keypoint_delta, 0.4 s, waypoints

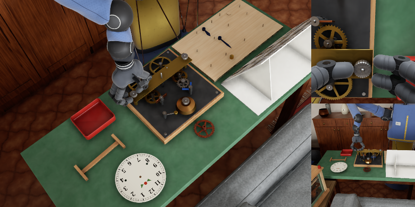R -179 1016 685, 0 100 0, -80 0 -60, 27, tips 0 -25 159, 15 24 160, -15 24 161. Camera 1929, -8 84 53, 100 10 0

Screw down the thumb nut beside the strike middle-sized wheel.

R500501500494499494507499507t500500499i500491500m500490500
